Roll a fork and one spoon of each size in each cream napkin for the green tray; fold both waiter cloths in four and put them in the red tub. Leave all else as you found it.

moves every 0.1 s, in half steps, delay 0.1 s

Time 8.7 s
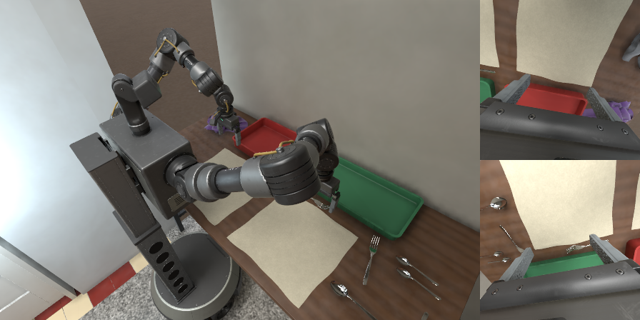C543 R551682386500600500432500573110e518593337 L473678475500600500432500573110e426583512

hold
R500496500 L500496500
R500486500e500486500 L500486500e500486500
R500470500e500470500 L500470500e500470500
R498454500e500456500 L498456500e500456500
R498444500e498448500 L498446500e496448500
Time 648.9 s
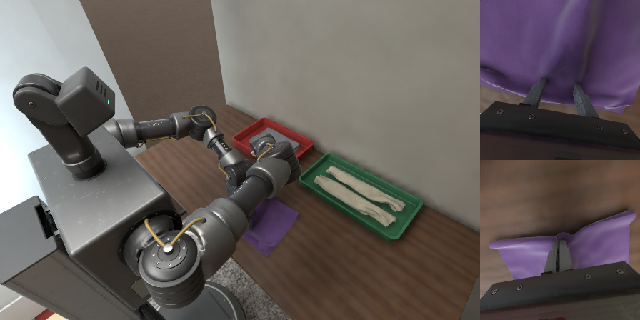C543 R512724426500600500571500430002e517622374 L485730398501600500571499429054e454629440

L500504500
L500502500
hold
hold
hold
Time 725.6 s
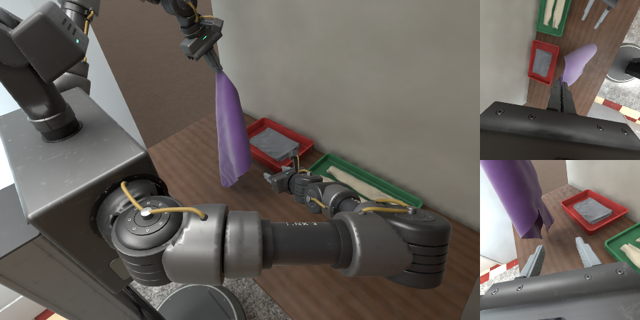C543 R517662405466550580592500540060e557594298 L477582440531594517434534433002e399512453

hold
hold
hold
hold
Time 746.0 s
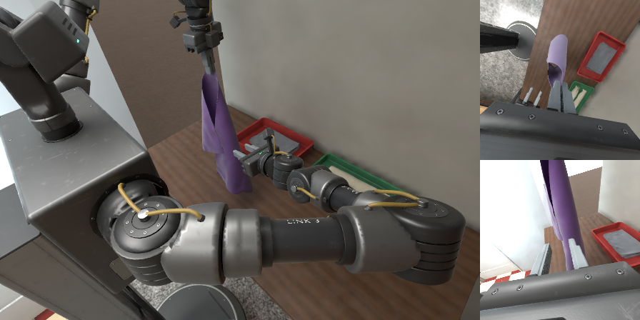C543 R490631402443528577581500559034e557587298 L471582438502600505561495579002e406508443

R482444521500506500500 L511498509500488500500
R482450523500506498497 L509500507500492500500
R478456526500508500500 L504500506
R476458528498506500500 L502500502500498500500
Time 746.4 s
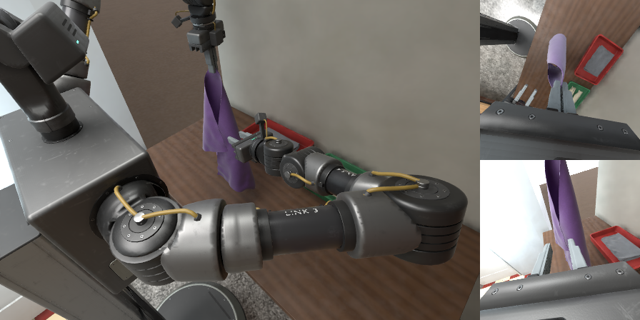C543 R486620407447529580583500555031e557581302 L473582440502600505553495584002e408508442

R472462528498506500500
R474462530500506498497e491460547
R474464528500508498500
R476464528
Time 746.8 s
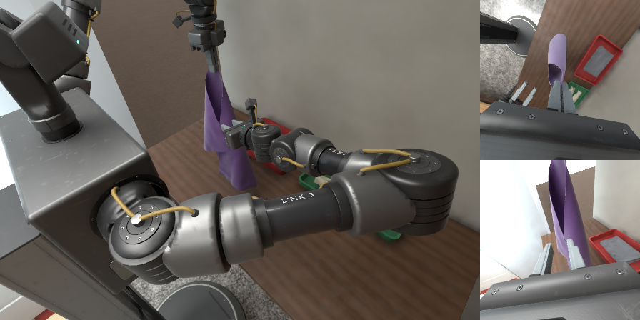C543 R481612412451530582586500552028e556574310 L474582440502600505553495585002e408508442

R474462528500506500500
R474464530500506500496
R472464530500508500500
R474464530498508500500
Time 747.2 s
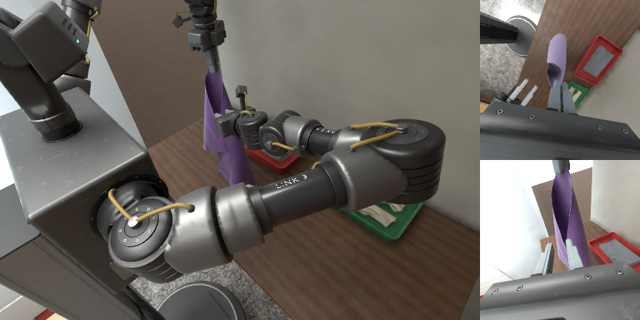C543 R476606418454530584588500548024e554567319 L474582440502600505553495585002e408508442

R476464528498506500500
R478466526500506500500
R481474519e478458530
R487482513500504498500e484468521 L500500500
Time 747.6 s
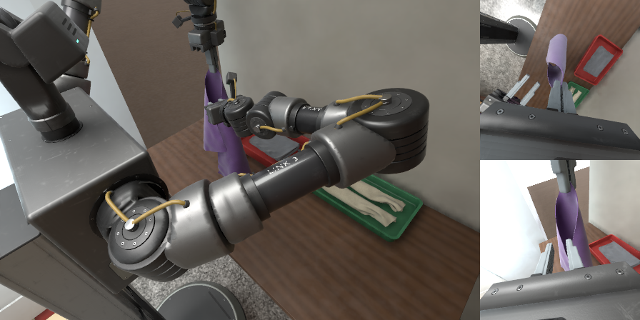C543 R472599423458531585590501544024e550560326 L474582440502600505553495585002e408508442

R494490506e491480511
Re498498504
hold
hold
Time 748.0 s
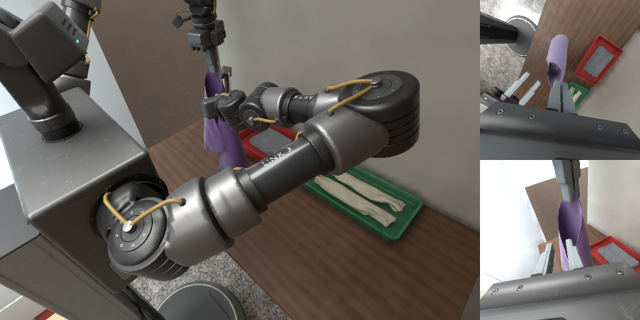C543 R470597425459531586590500543024e548555329 L474582440502600505553495585002e408508442

hold
hold
hold
hold
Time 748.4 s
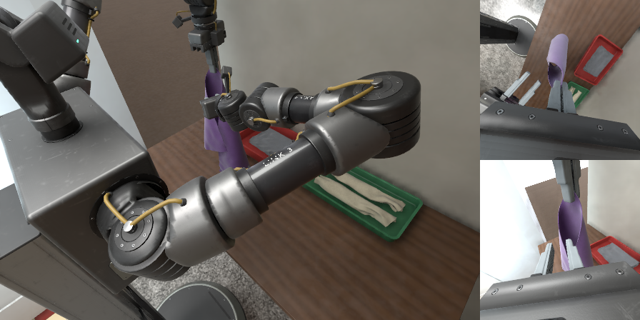C543 R470597425459531586590500543024e548556329 L474582440502600505553495585002e408508442

hold
hold
hold
hold
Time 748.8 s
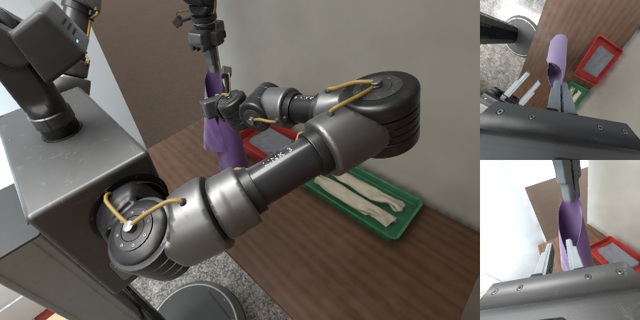C543 R470597425459531586590500543024e548556329 L474582440502600505553495585002e408508442

hold
hold
hold
hold
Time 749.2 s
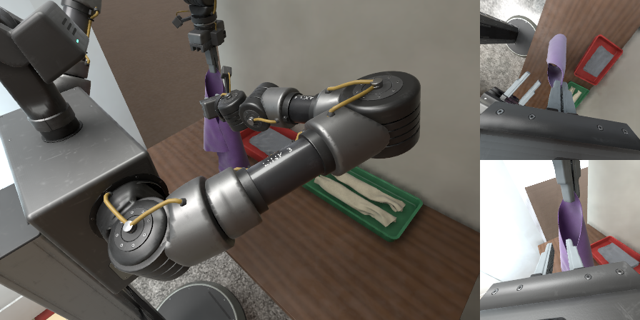C543 R470597425459531586590500543024e548556329 L474582440502600505553495585002e408508442

hold
hold
hold
hold
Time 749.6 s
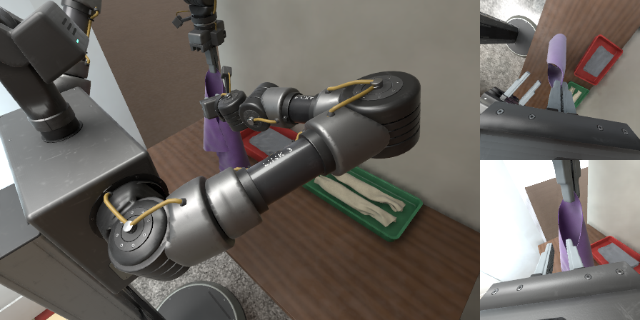C543 R470597425459531586590500543024e548556329 L474582440502600505553495585002e408508442

hold
hold
hold
hold
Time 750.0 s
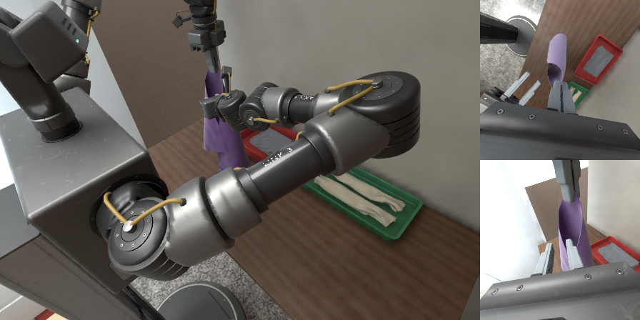C543 R470597425459531586590500543024e548556329 L474582440502600505553495585002e408508442

hold
hold
hold
hold
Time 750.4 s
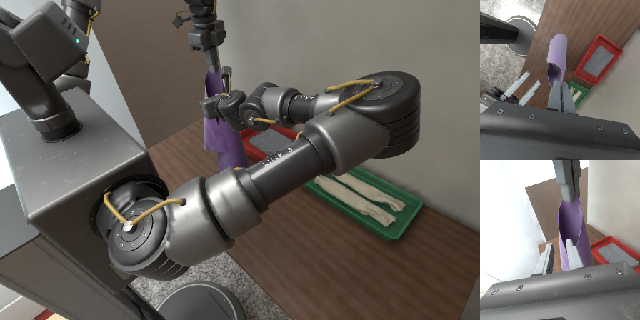C543 R470597425459531586590500543024e548556329 L474582440502600505553495585002e408508442

hold
hold
hold
hold
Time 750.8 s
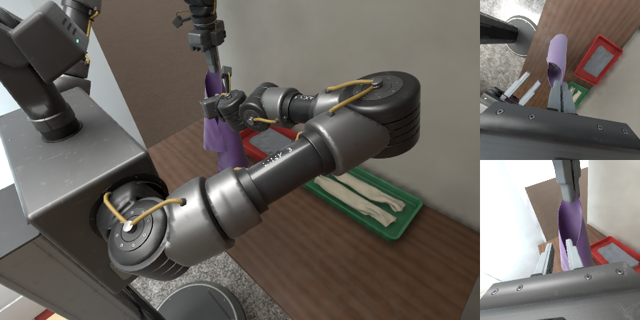C543 R470597425459531586590500543024e548556329 L474582440502600505553495585002e408508442

hold
hold
hold
hold
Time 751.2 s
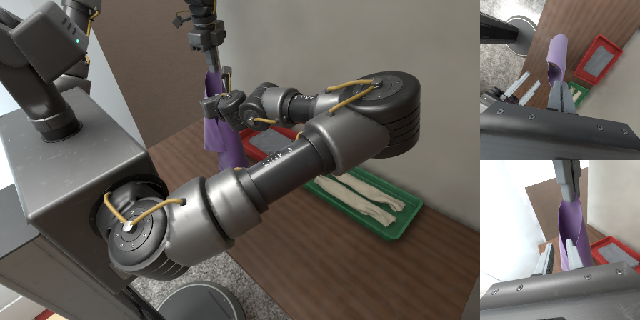C543 R470597425459531586590500543024e548556329 L474582440502600505553495585002e408508442

R498500502
R497502508
R493504515
R490508521
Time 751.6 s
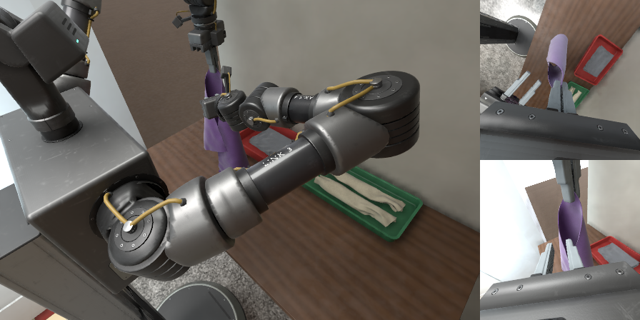C543 R470597425459531586590500543024e548556330 L474582440502600505553495585002e408508442

R486510523
R486510525
R486508525e488504529
R488508527e486500529
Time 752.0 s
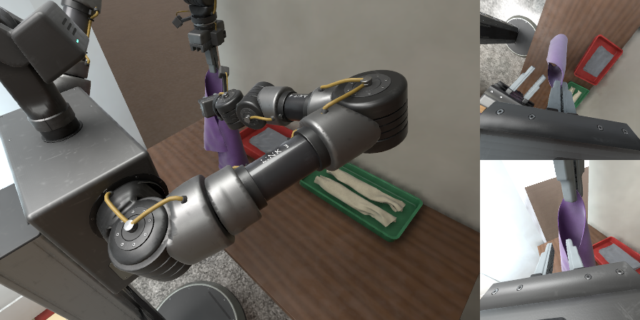C543 R468599430459531586590500543024e547557335 L474582440502600505553495585002e408508442

R488510527
R488510525
R488508525
R488508525
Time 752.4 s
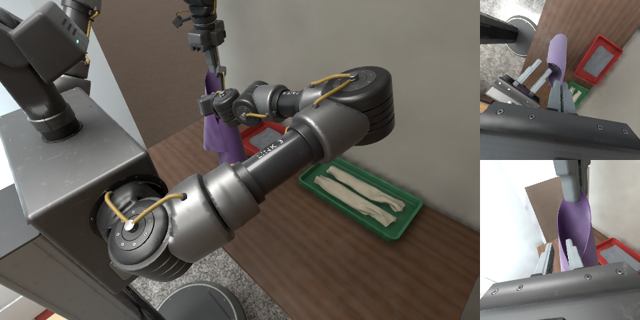C543 R466600435459531586590500543024e544558340 L474582440502600505553495585002e408508442

R490512523500498502500
R489516519
R495522512502494502500
R496528504502492500500
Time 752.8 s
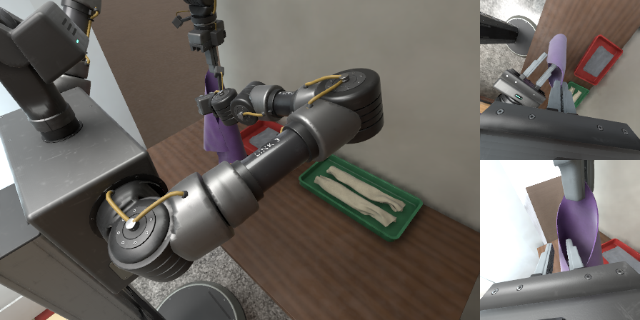C543 R463602439458531586590501544024e543561344 L474582440502600505553495585002e408508442

R500534500502488502500
R502534498504488502500
R502536496504486502500
R502534496504488502500
